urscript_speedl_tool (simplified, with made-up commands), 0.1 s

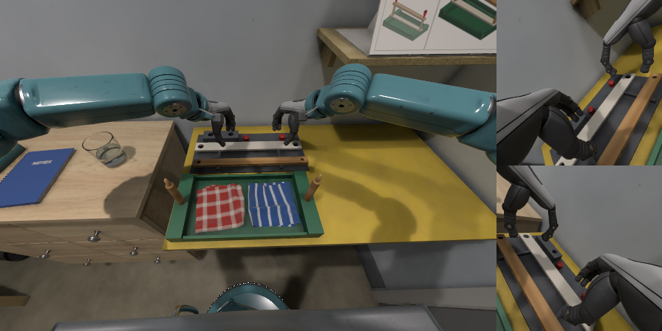R 105 346 395, -16 99 -2, -35 -4 93, 53, tips 15 13 125, 21 81 125, 4 81 126. L -66 345 390, 17 99 0, -30 5 -95, 53, tips 15 -13 124, 21 -81 125, 4 -81 125. Base. Head -2 52. Camera 475, 0 79 62, 100 0 0

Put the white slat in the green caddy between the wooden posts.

right: speedl(in_tool([-0.015, 0.141, 0.145, 0.00, 0.01, 0.57]), a=5)
right: rq_move(115)
right: set_thumb([0.000, 0.000, 0.000])
right: set_index([0.000, 0.000, 0.000])
right: set_middle([0.000, 0.000, 0.000])
left: speedl(in_tool([0.028, -0.148, 0.158, -0.01, 0.00, -0.55]), a=5)
left: rq_move(114)
left: set_thumb([0.000, 0.000, 0.000])
left: set_index([0.000, 0.000, 0.000])
left: set_middle([0.000, 0.000, 0.000])
set_base([0.000, 0.000, 0.00])
set_head([0.00, 0.00])
